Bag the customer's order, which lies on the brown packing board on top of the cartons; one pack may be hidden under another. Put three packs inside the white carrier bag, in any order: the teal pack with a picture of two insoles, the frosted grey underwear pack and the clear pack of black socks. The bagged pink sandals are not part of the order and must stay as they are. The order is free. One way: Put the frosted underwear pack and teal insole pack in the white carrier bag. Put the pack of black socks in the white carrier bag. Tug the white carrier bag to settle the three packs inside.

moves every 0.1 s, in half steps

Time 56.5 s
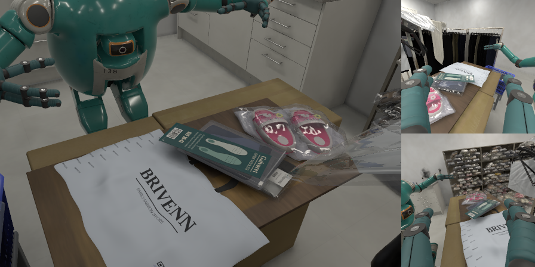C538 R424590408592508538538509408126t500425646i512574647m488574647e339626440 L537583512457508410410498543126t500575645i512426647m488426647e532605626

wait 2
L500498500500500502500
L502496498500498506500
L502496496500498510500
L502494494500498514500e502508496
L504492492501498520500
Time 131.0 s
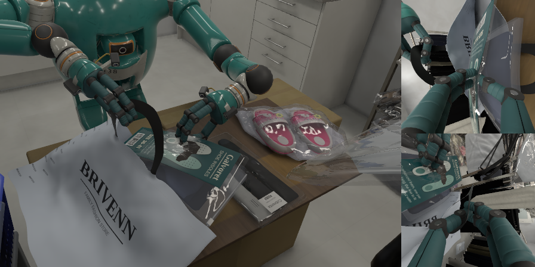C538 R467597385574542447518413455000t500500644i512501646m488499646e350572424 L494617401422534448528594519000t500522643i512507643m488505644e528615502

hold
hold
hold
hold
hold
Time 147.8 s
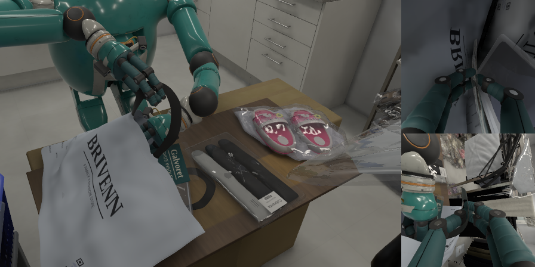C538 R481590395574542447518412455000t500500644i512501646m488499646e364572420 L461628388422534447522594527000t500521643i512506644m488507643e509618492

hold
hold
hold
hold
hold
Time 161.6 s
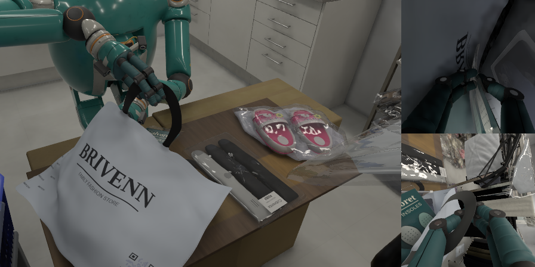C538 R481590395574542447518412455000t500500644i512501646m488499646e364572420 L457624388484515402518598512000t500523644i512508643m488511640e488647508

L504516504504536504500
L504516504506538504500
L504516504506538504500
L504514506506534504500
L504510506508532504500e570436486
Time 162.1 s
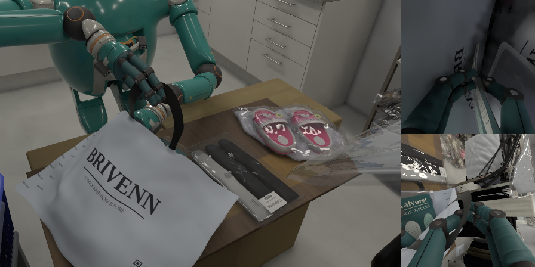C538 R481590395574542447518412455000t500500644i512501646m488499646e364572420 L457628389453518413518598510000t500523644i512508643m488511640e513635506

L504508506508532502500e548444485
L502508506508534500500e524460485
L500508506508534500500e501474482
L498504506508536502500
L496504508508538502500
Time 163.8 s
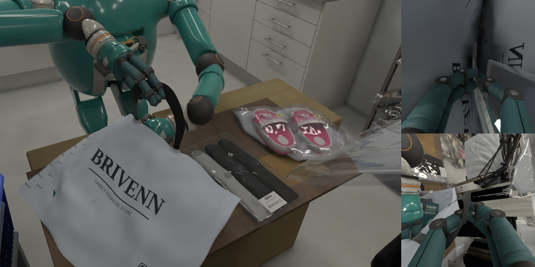C538 R481590395574542447518412455000t500500644i512501646m488499646e364572420 L457631392418525449523597510000t500524644i512508643m488511640e514621496

hold
hold
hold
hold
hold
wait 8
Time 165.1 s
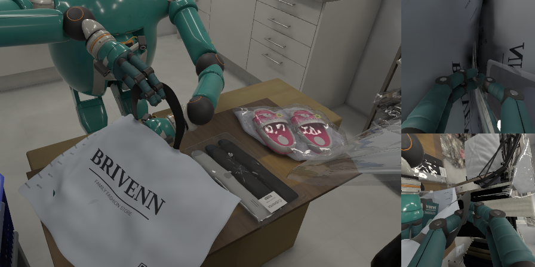C538 R481590395574542447518412455000t500500644i512501646m488499646e364572420 L457631392418525449523597510000t500524644i512508643m488511639e514621496

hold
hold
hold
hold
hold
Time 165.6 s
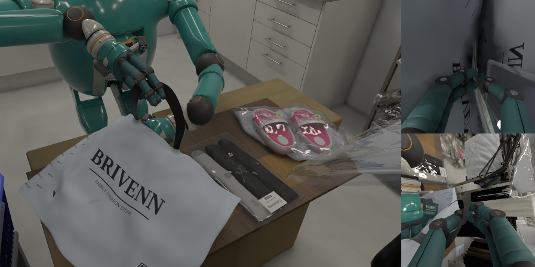C538 R481590395574542447518412455000t500500644i512501646m488499646e364572420 L457631392418525449523597510000t500524644i512508643m488511639e514621496

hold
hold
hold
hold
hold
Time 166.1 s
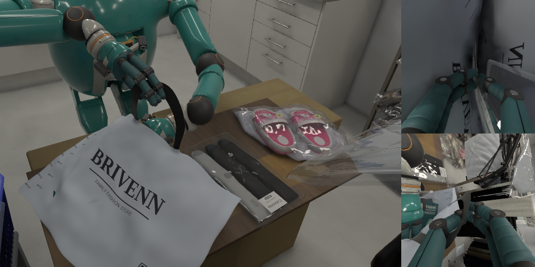C538 R481590395574542447518412455000t500500644i512501646m488499646e364572420 L457631392418525449523597510000t500524644i512508643m488511639e514621496

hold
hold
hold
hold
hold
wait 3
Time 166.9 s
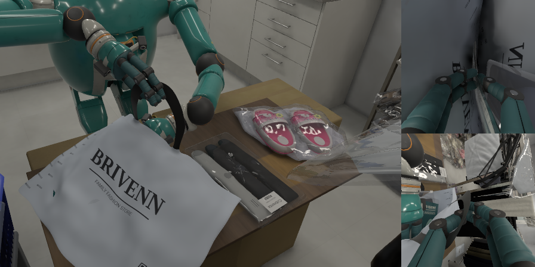C538 R481590395574542447518412455000t500500644i512501646m488499646e364572420 L457631392418525449523597510000t500524644i512508643m488511639e514621496

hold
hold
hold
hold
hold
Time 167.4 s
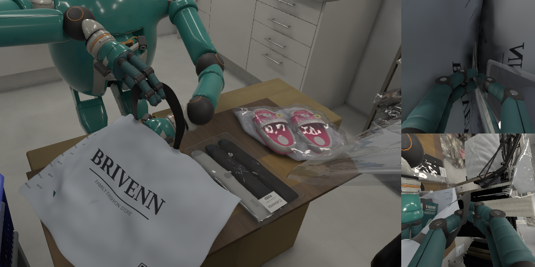C538 R481590395574542447518412455000t500500644i512501646m488499646e364572420 L457631392418525449523597510000t500524644i512508643m488511639e514621496

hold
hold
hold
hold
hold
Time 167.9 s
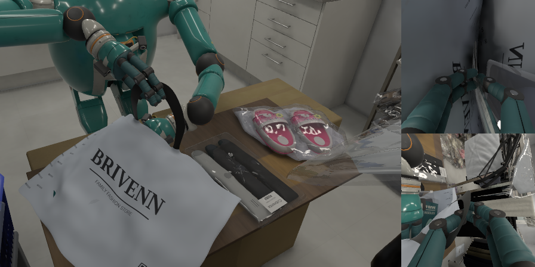C538 R481590395574542447518412455000t500500644i512501646m488499646e364572420 L457631392418525449523597510000t500524644i512508643m488511639e514621496

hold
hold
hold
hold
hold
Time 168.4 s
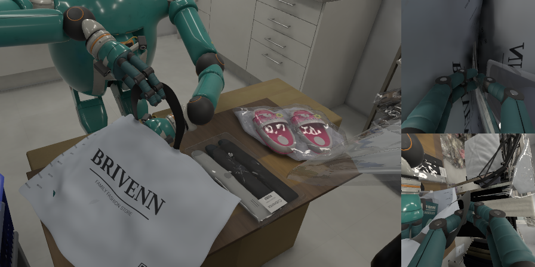C538 R481590395574542447518412455000t500500644i512501646m488499646e364572420 L457631392418525449523597510000t500524644i512508643m488511639e514621496

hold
L488504500502506500500
L476510499504512498500
L472512495504514496500
L476516495506512494500
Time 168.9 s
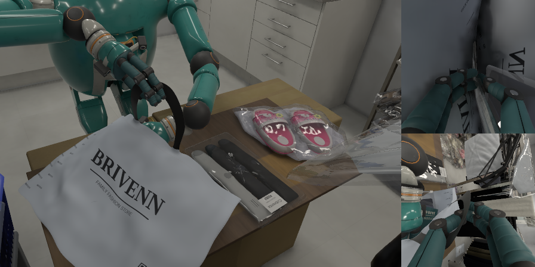C538 R481590395574542447518412455000t500500644i512501646m488499646e364572420 L452633392414527456525596511000t500524644i512508643m488511639e509618493

L480518497506510492500
L484520498508508490500
L486520498508506490500
L488518496506504490500
L490512498504502494500
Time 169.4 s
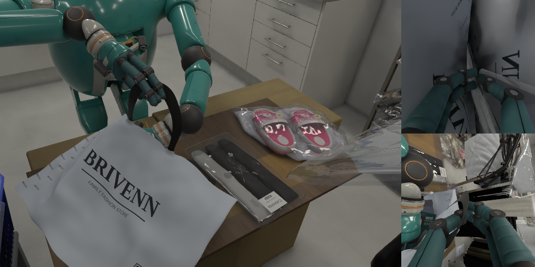C538 R481590395574542447518412455000t500500644i512501646m488499646e364572420 L448638392415537463534593514000t500524645i512508643m488511639e502612488

L496504500
hold
hold
hold
Lt500480491i500508494m500504498
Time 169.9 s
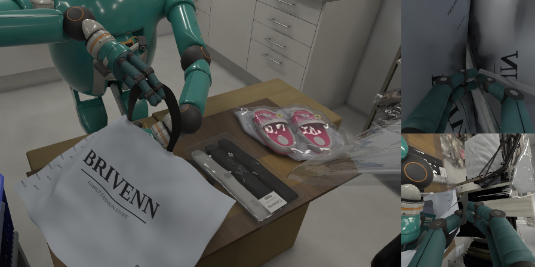C538 R481590395574542447518412455000t500500644i512501646m488499646e364572420 L447639392415537463534593515000t500524645i512508643m488511639e502612487

Lt500495498i500487503m500483507
Lt500517501i500462506m500459509
Lt500528501i500448505m500445508
Lt500531501i500455502m500455503
Lt500524499m500472499
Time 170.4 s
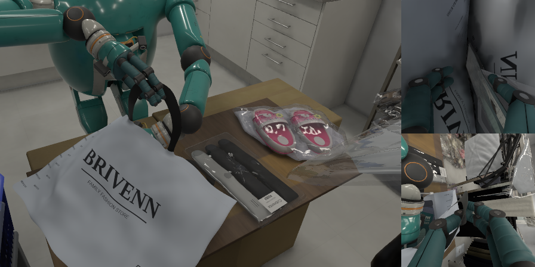C538 R481590395574542447518412455000t500500644i512501646m488499646e364572420 L447639392415537463534593515071t500549646i512460648m488460648e502612487

Lt500511499i500485498m500485498
hold
R500500500
hold
hold
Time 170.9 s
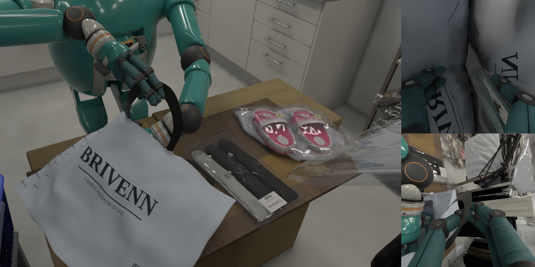C538 R481590395574542447518412455000t500500644i512501646m488499646e364572420 L447638392415537463534593515085t500553645i512450647m488450646e502612487

Lt500504500
hold
Lt500503500
hold
hold
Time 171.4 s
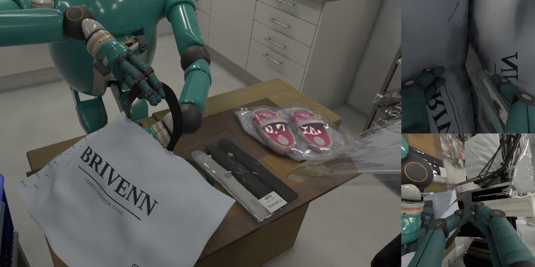C538 R481590395574542447518412455000t500500644i512501646m488499646e364572420 L447638392415537463534593515085t500552646i512450647m488450646e502612487

L500502504
L496500516t500503499
L495500526
L499498532
L509494534500498500500t500501500
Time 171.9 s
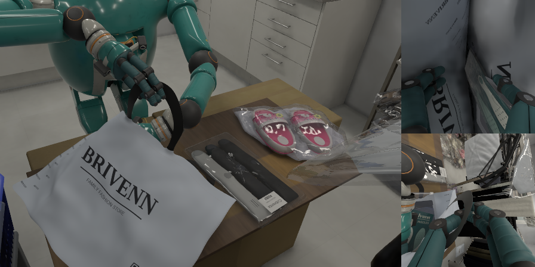C538 R481590395574542447518412455000t500500644i512501646m488499646e364572420 L447638397415538463534593515088t500555645i512450647m488450646e508617492

L527490537500496500500t500498501e559518536
L545488539500492498500t500497501e565514542
L555488538502492498500e563512544
L559486538502492500500t500498500e559508544
L561486538502492500500
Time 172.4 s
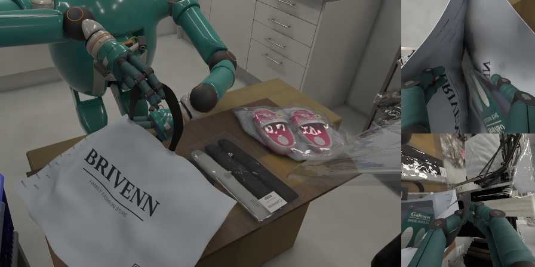C538 R481590395574542447518413455000t500500644i512501646m488499646e363572420 L461635408419539457535592519085t500552646i512450647m488450646e524621503

L561484538500492498500
L559486538500492498500
L565486536502492496500
L575482532506492492500
L585478527512494486500
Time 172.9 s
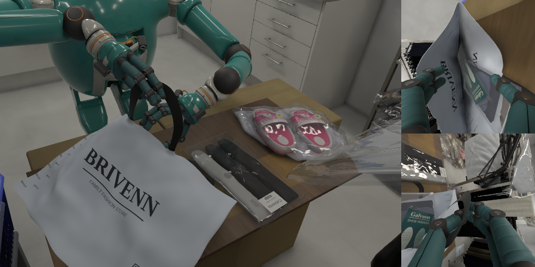C538 R481590395574542447518412455000t500500644i512501646m488499646e363572420 L480631417425545452538589524084t500551645i512450647m488450646e538620515

L593474523515496478500
L599472519517496475500e536430509
L603474517517496473500e530428505
L601480515519496473500e522432499
L592490507519496471500e510442488
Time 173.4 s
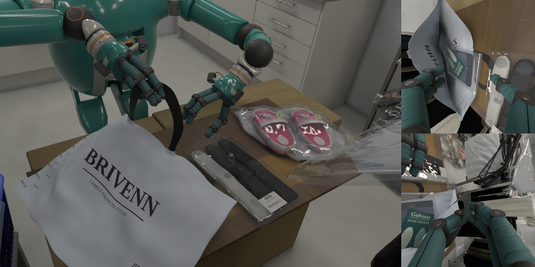C538 R481590395574542447518413455000t500500644i512501646m488499646e364572420 L507625422440569459557573539084t500551645i512450647m488450646e547603518

L584502497521498471500
L576514488521498469500
L571522482521496469500
L569524482523496469500
L569524482523496467500
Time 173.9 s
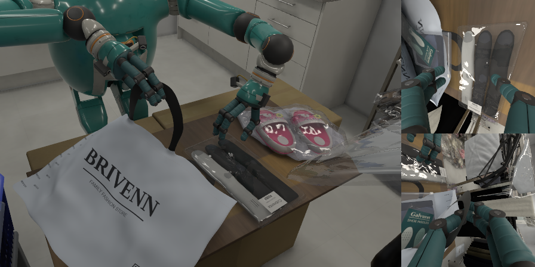C538 R481590395574542447518412455000t500500644i512501646m488499646e364572420 L527631418463589475573545552084t500551645i512450647m488450646e542591508

L569524480521496467500
L557520482519498473500
L530510491510498486500
L508502498502498494500
hold
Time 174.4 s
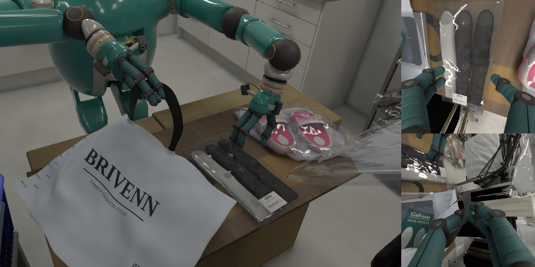C538 R481590395574542447518412455000t500500644i512501646m488499646e364572420 L537635416478596484578528557084t500551645i512450647m488450646e531584497

hold
L498502498
hold
L498502498
hold
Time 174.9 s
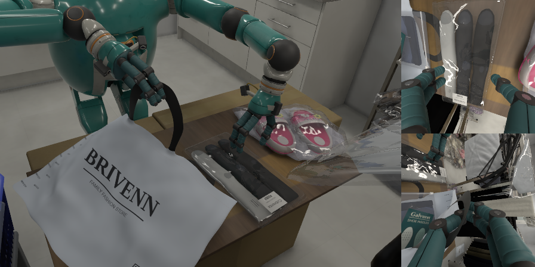C538 R481590395574542447518412455000t500500644i512501646m488499646e364572420 L537635415478596483577528557084t500551645i512450647m488450646e531585497

hold
hold
hold
hold
hold
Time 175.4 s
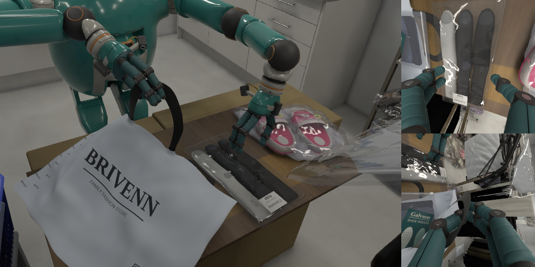C538 R481590395574542447518412455000t500500644i512501646m488499646e364572420 L537635415478596483578528557084t500551645i512450647m488450646e531585497

hold
hold
hold
hold
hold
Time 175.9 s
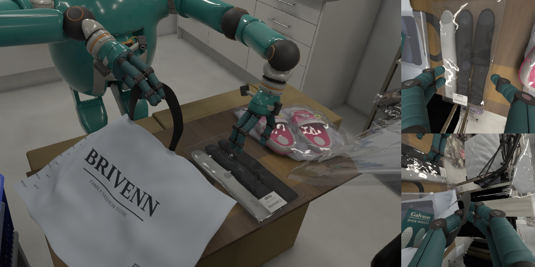C538 R481590395574542447518412455000t500500644i512501646m488499646e364572420 L537635415478596483577528557084t500551645i512450647m488450646e531585497

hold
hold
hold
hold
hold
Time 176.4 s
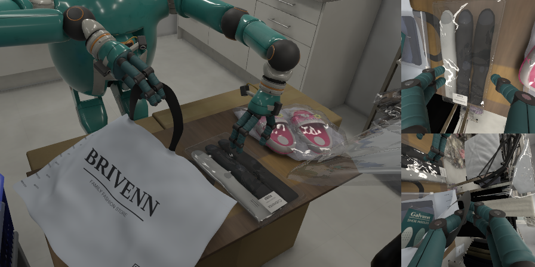C538 R481590395574542447518412455000t500500644i512501646m488499646e364572420 L537635415478596483577528557084t500551645i512450647m488450646e531585497

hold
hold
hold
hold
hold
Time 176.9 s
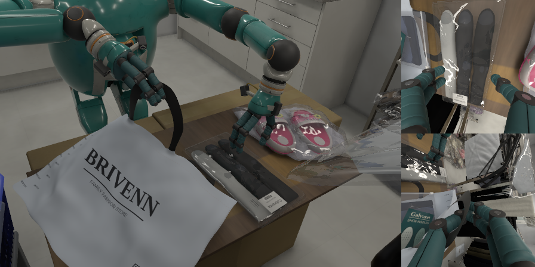C538 R481590395574542447518412455000t500500644i512501646m488499646e364572420 L537635415478596483577528557084t500551645i512450647m488450646e531585497

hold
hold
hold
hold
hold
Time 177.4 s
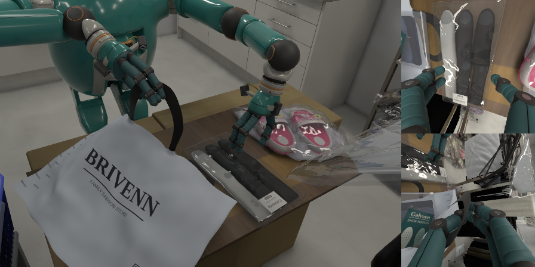C538 R481590395574542447518412455000t500500644i512501646m488499646e364572420 L537635415478596483577528557084t500551645i512450647m488450646e531585497

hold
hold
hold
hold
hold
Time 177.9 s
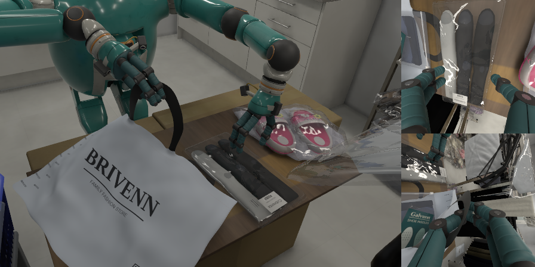C538 R481590395574542447518412455000t500500644i512501646m488499646e364572420 L537635415478596483577528557084t500551645i512450647m488450646e531585497

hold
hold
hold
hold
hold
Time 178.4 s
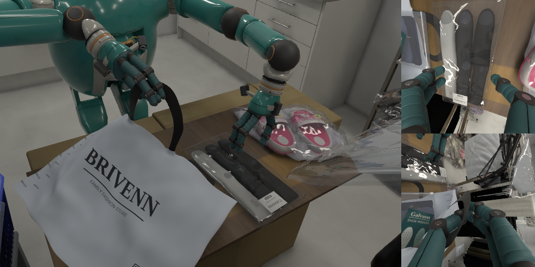C538 R481590395574542447518412455000t500500644i512501646m488499646e364572420 L537635415478596483577528557084t500551645i512450647m488450646e531585497

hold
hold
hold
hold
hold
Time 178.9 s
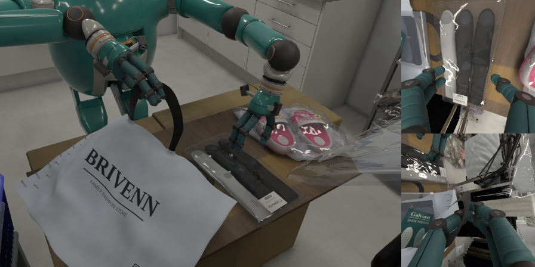C538 R481590395574542447518412455000t500500644i512501646m488499646e364572420 L537635415478596483577528557084t500551645i512450647m488450646e531585497

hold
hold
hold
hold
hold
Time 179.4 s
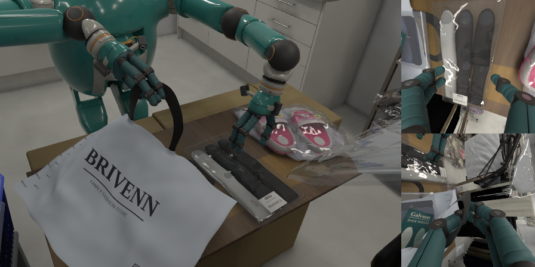C538 R481590395574542447518412455000t500500644i512501646m488499646e364572420 L537635415478596483577528557084t500551645i512450647m488450646e531585497

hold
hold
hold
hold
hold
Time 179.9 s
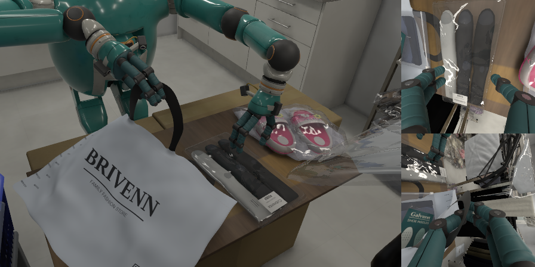C538 R481590395574542447518412455000t500500644i512501646m488499646e364572420 L537635415478596483577528557084t500551645i512450647m488450646e531585497

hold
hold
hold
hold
L508510502504498496500t500495500i500506500m500505500
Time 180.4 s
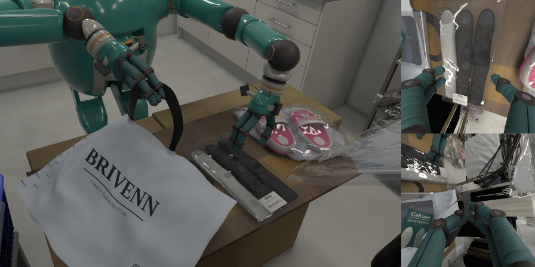C538 R481590395574542447518412455000t500500644i512501646m488499646e364572420 L537635415478596484577527557084t500551645i512450647m488450646e531585497

L518520501506494492500t500490500i500510500
L522526499508492492500i500505500m500505500
L520526499508492492500t500498500i500505500m500505500
L512526500504494494500i500503500m500505500
L508528500502496496500t500501500
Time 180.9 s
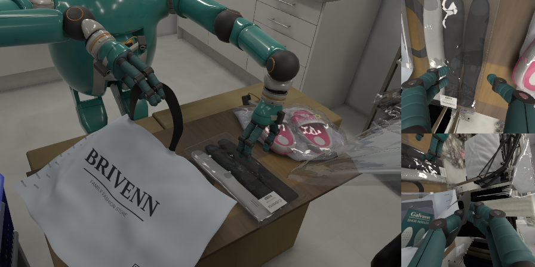C538 R481590395574542447518412455000t500500644i512501646m488499646e364572420 L542642415485598488575519563070t500545646i512458647m488457646e525585493

L506532500i500501500m500501500
L502532498t500493500i500504500m500504500
L500526500t500497500i500501500m500501500
L500520500t500495500i500504500m500504500
L500516500t500501500i500499500m500499500
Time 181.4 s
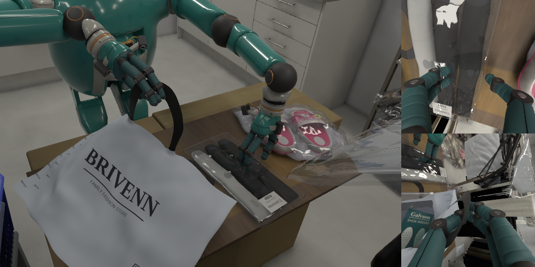C538 R481590395574542447518412455000t500500644i512501646m488499646e364572420 L542649415486598488575518563063t500541646i512461647m488460646e523589492

L498516500
L500510500m500499500
Li500498500
hold
hold
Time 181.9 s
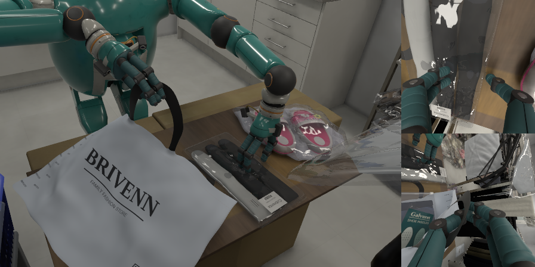C538 R481590395574542447518412455000t500500644i512501646m488499646e364572420 L542651415486598488575519563064t500541646i512460647m488460646e523590492

hold
Lt500498500i500502500m500502500
L498502498500500500500t500495500i500505500m500505500
L496502496498500502500
L494502496t500495500i500505500m500505500
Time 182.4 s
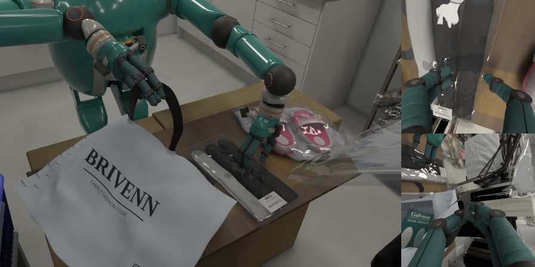C538 R481590395574542447518412455000t500500644i512501646m488499646e364572420 L542651415485598487575520563058t500538646i512463646m488463646e523590492

L496504496498500502500t500495500i500505500m500505500
L496502496496500504500t500495500i500505500m500505500
L494502496t500495500i500505500m500505500
L496502496498502504500t500495499i500505500m500505500
L494502494496502504500t500494499i500505500m500505500
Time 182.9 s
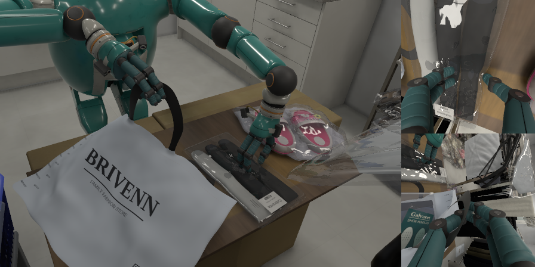C538 R481590395574542447518412455000t500500644i512501646m488499646e364572420 L541651414482597485574523563051t500536646i512467647m488468646e524590492

L492504494496500504500t500494500i500505500m500505500
L496504496496500504500i500505500m500505500
L494504494496500506500t500500501i500505500
L494506494494500506500t500500499i500505500m500505500
L492506494494500508500i500506500m500505500
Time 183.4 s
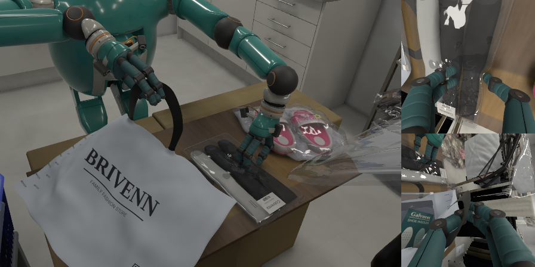C538 R481590395574542447518412455000t500500644i512501646m488499646e364572420 L540650413478596481573529562047t500537646i512471647m488473647e526591494

L494508496492500508500t500499500m500505500
L492510494492500510500t500499500i500506499m500506499
L492510494490500512500t500500501i500507499
L490514492490502512500m500506499
L492516494488502514500t500500501i500506500
